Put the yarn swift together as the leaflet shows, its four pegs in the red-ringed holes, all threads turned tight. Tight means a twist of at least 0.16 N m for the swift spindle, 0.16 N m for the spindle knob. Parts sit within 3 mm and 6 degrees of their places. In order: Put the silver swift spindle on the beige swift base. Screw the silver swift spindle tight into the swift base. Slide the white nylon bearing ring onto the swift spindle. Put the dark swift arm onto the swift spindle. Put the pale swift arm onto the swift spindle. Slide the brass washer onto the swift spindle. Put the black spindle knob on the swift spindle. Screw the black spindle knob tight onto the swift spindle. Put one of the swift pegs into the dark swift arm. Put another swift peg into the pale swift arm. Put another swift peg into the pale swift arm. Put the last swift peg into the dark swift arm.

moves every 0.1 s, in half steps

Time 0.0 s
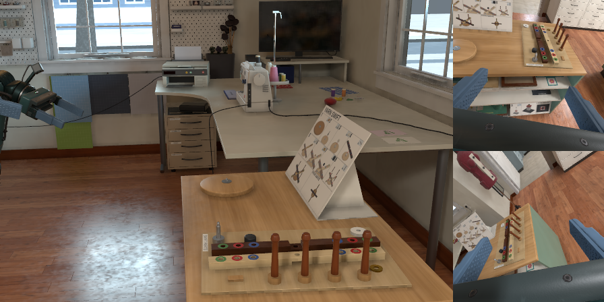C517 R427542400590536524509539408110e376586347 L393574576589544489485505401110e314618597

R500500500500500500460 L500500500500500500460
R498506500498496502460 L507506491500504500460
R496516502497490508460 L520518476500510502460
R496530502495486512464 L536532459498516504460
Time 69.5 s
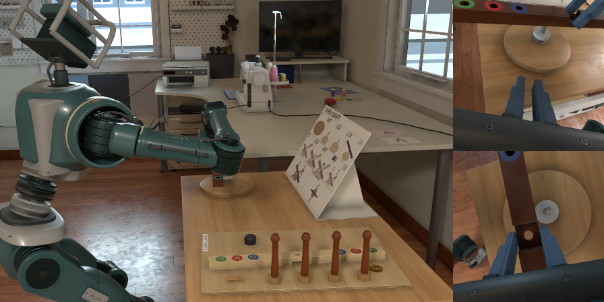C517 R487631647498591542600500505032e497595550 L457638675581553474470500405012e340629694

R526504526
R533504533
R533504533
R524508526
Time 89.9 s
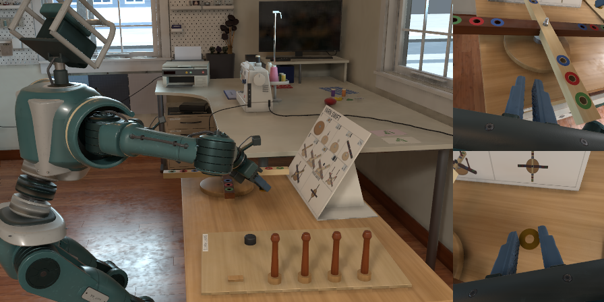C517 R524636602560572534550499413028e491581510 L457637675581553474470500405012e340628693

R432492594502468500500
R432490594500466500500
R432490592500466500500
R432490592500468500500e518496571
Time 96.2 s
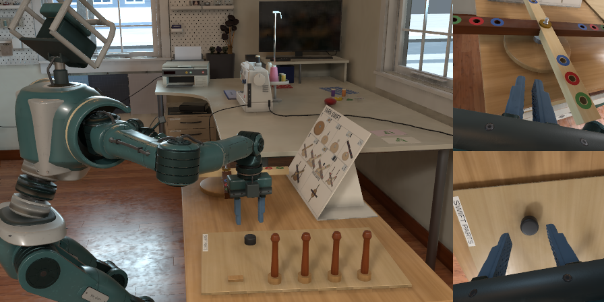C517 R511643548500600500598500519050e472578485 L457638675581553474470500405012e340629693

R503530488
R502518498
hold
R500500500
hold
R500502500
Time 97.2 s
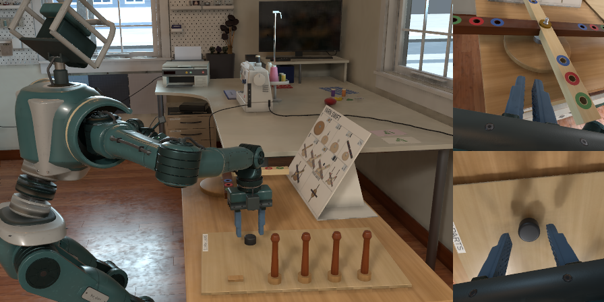C517 R511651547500600500598500519050e472579485 L457637675581553474470500405012e340629693

R502522500
R500518500
R500510500
R500504500
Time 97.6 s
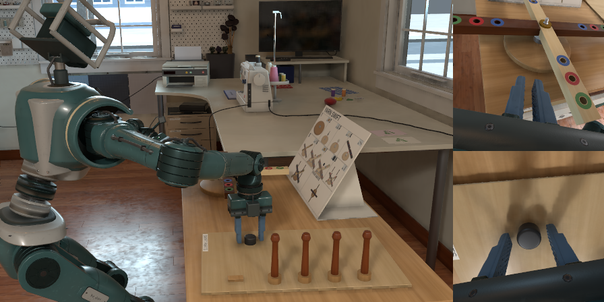C517 R511654547500600500598500519050e473579486 L457638675581553474470500405012e340629693

hold
R500500500500500500460
R500500500500500500460
R500500500500500500460
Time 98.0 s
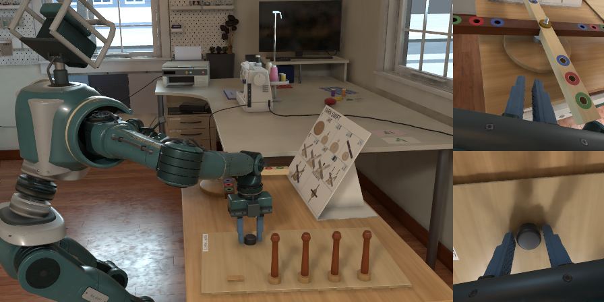C517 R511655547500600500598500519035e473579486 L457638675581553474470500405012e340629693

R500500500500500500460
hold
hold
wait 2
R500478500
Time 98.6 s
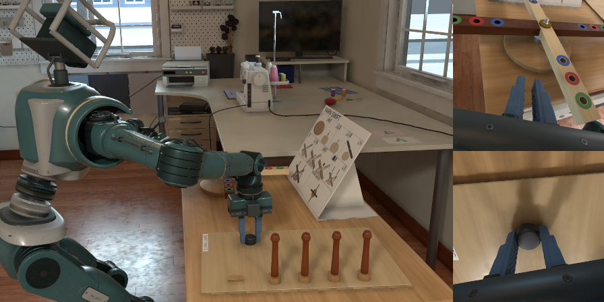C517 R511654547500600500598500519031e473579486 L457638675581553474470500405012e340629693

R501458508
R509450533500496500500
R516456563500492500500
R522468586498490500500e560484563 Le500502500
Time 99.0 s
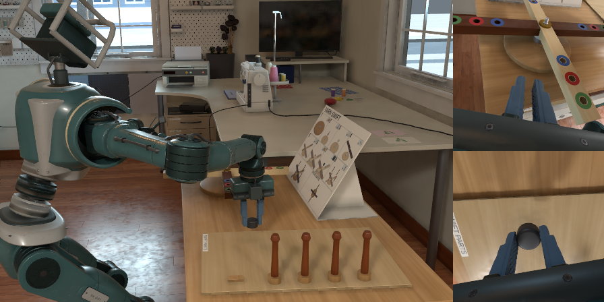C517 R513645556500600500597500523031e477578489 L457638675581553474470500405012e340629693

R525480598500488500500e563480577
R527486602500488498500
R525490602500488500500
R521488605500488500500
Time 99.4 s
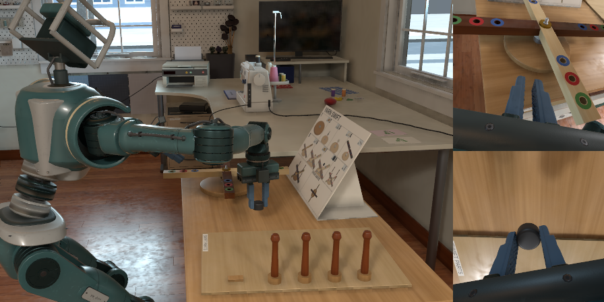C517 R519642578500600499595501532031e490575507 L457637675581553474470500405012e340629693

R515486603502486500500
R507486604502486498500
R499488604502486498500
R491488605500486498500
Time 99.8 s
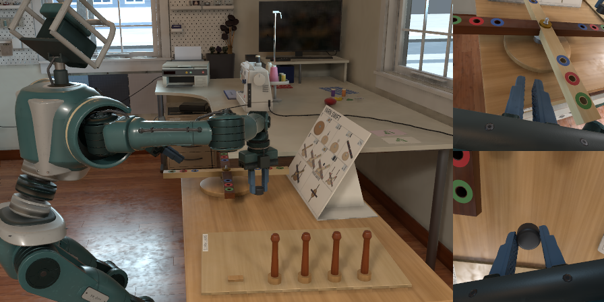C517 R520639600500600499591500541031e497573527 L457638675581553474470500405012e340629693

R483486604500486500500e513490595
R473486601500486500500e504486590
R465488600502484500500
R460488594502486500500
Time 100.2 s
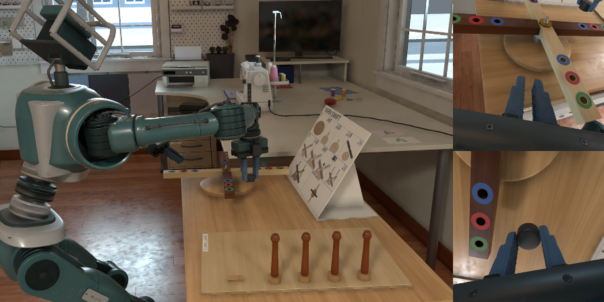C517 R514636622500600499586500551031e498572547 L457638675581553474470500405012e340630693

R454486594502486500500
R452488593500486500500
R454488588500486500500
R459490578500490500500
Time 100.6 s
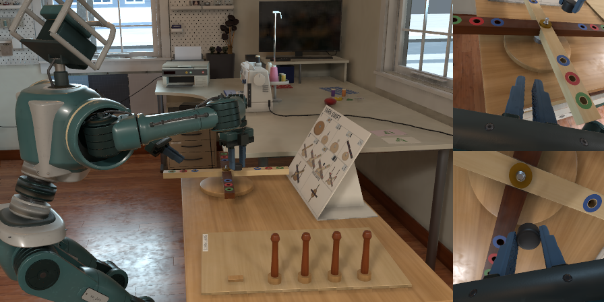C517 R504634641500600499580500559031e495571565 L457638675581553474470500405012e340630693

R466492563502494498500
R476494546
R485496529
R493498515
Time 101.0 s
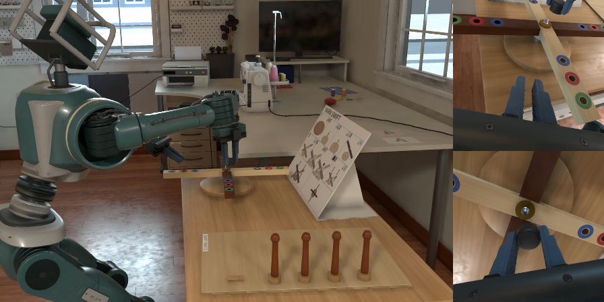C517 R499633650501600500579499561031e492571575 L457638675581553474470500405012e340630693

hold
hold
hold
R491502511
R482504524
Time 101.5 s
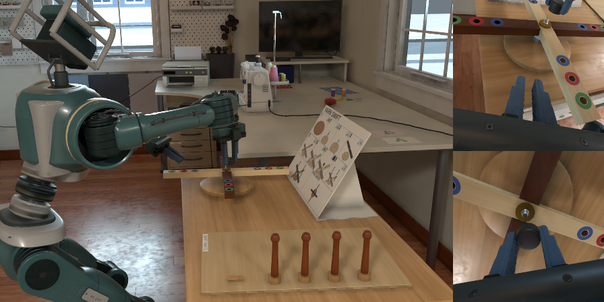C517 R499633651501600500579499561031e491571576 L457637675581553474470500405012e340630693

R482508524
R489510515
R497514506
R498514502
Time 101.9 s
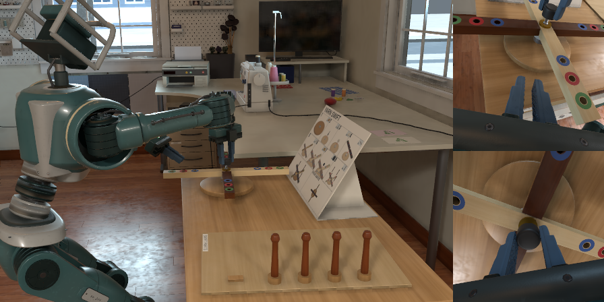C517 R496635654501600500579499561031e489573580 L457637675581553474470500405012e340630693

R498514500
R498512500
hold
hold
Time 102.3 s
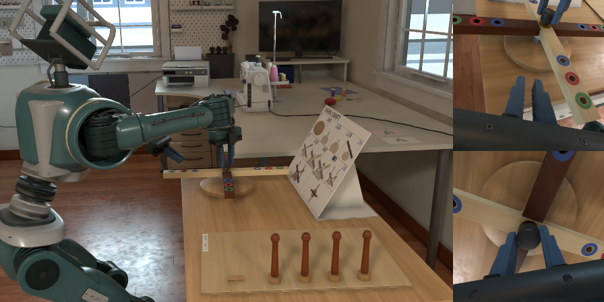C517 R496637655501600500580499561031e489574580 L457637675581553474470500405012e340630693

R500504500500542502500 L520506496
R500504500500586502500 L543514490500502500500
R500504500500606500500 L567520484
R500504498500608500500e498488502 L581524481500504500500
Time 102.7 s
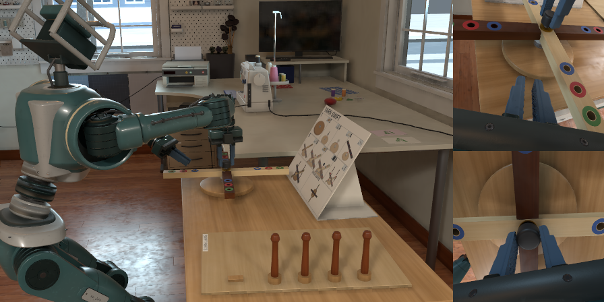C517 R496637655501600500599499515031e489573581 L465640673581553473469500405012e349633692

R500504498502608500500 L586524478500504500500
R500504500502608500500 L583524481500504500500
R500504500502606500500 L565528484
R500504500500606500500 L545528490
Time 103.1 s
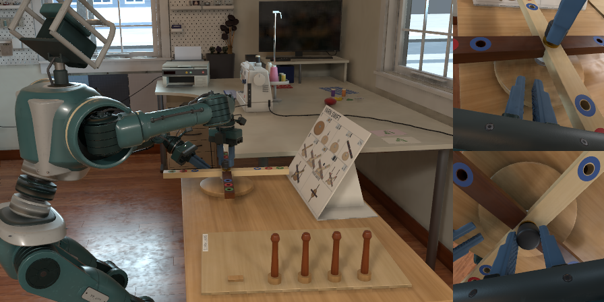C517 R496637655500600500580500440031e489571581 L482646669580553471466500406012e365636687

R500504498502608500500 L524528496
R500504500502606500500 L506526499
R500504500502606500500 L500522500
R500504500502608500500 L500516500
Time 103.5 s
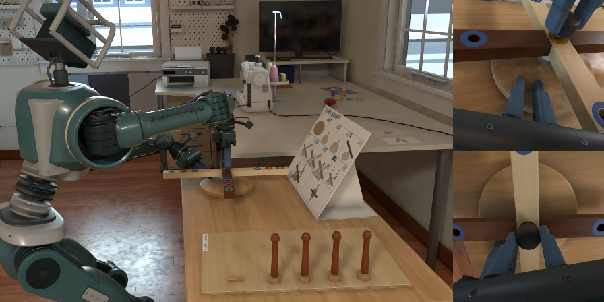C517 R496637655501600500514500401031e489570581 L485651669580552471466500406012e367637685

R500504500502608500500 L500512500
R500504500502608500500
R500504500502606500500
R500504500502606500500
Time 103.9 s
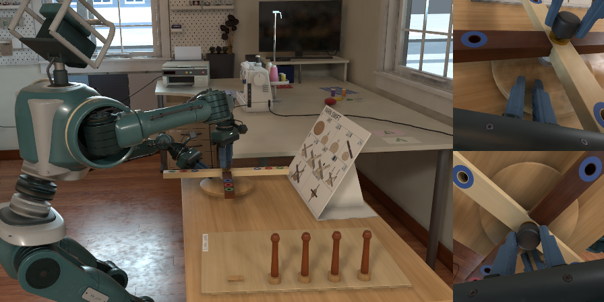C517 R496637655501600500439500421031e488569581 L485651669581552471466500406012e367637685

R500504500502606500500
R500504500502600500500e498490500
R500504500502564500500
hold
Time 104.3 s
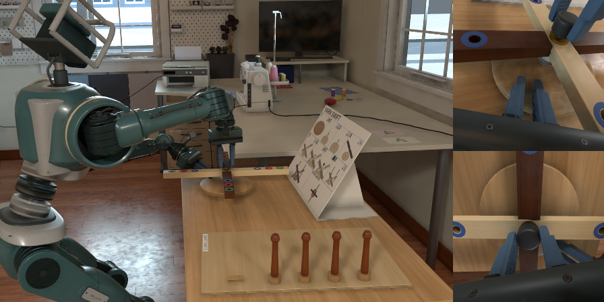C517 R496637655500600500403500474031e488568582 L485651669581551471466500406012e367637685

hold
R500504500500500500500
R500504500500500500510
hold
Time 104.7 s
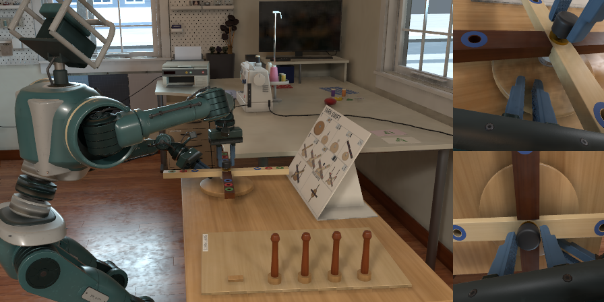C517 R496638655500600500403500476038e488568582 L485651669581551471466500406012e367637685

hold
hold
R502498500500492500500
R502498500500454500500
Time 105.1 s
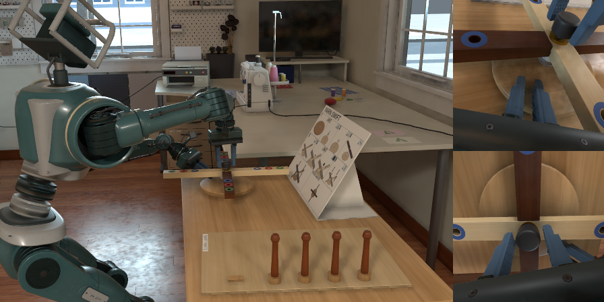C517 R496637655500600500405500470041e488568581 L485651669581551471466500406012e367637685

R500500500498412500500
R500502500498392500500
R500502500498388500500
R502502500498390502500
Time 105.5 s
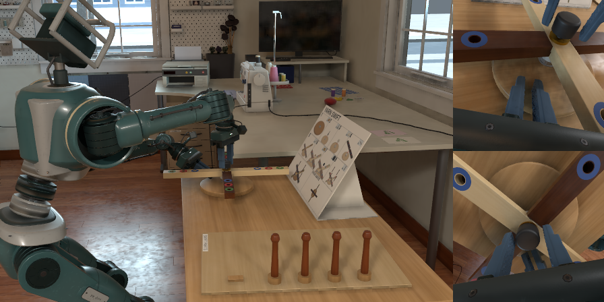C517 R496638654500600500453500412041e489570581 L485651669581551471466500406012e367637685

R502502500498390500500
R502500502498388500500
R500500500498388500500
R500500500498388500500
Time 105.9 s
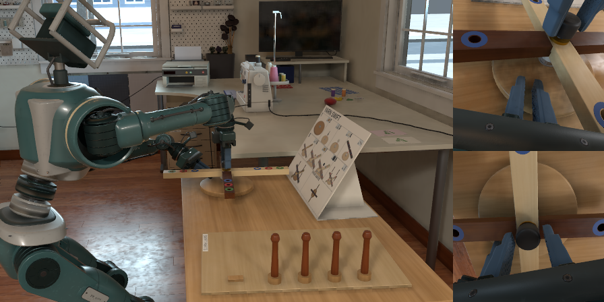C517 R496637654500600500533499406041e489571581 L485651669581551471466500406012e367637685

R500500500498388500500
R500502502498388500500
R500502500498390502500
R502500500498390502500
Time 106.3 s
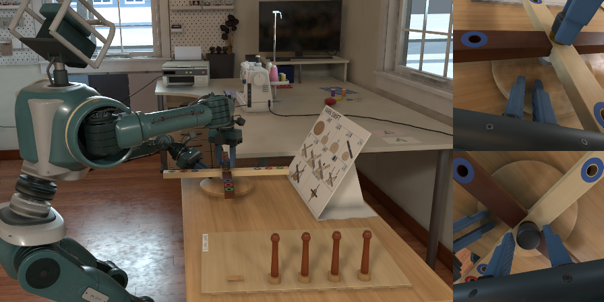C517 R496637654500600499592500460041e489573581 L485651669581551471466500406012e367637685

R502500500498388500500
R500500502498388500500
R500500502498388500500
R500502500500388500500
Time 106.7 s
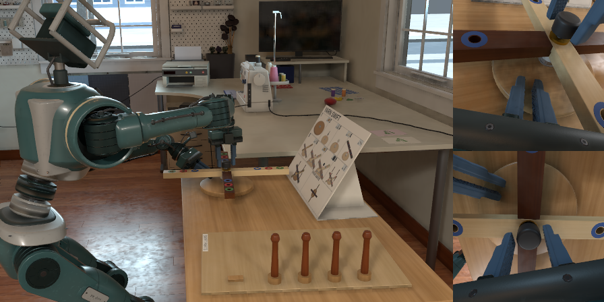C517 R496637655501600499591499541041e489574581 L485651669581551471466500406012e367637685

R500502500498388502500
R502502500498388502500
R500500502498388500500
R500500500498390500500e500498498
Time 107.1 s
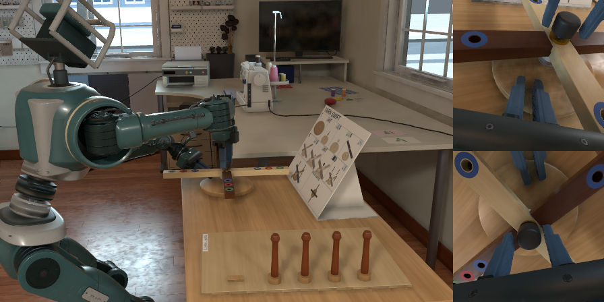C517 R496637655501600500532500595041e490575580 L485651669581551471466500406012e367637685

R500500500498388500500
R502500500498388500500
R502500500498390500500
R500500502498388500500
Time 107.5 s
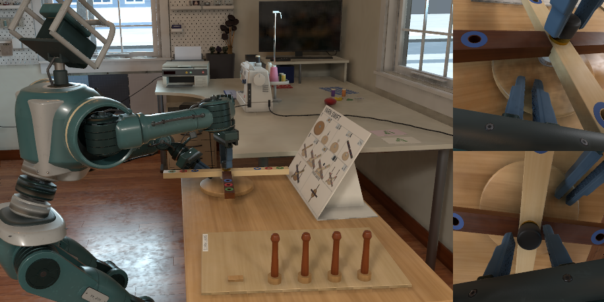C517 R496637654501600500461500592041e490575580 L485651669581551471466500406012e367637685

R500502500498388502500
R500502500498388502500
R502502500498396500500
R500500502498434500500
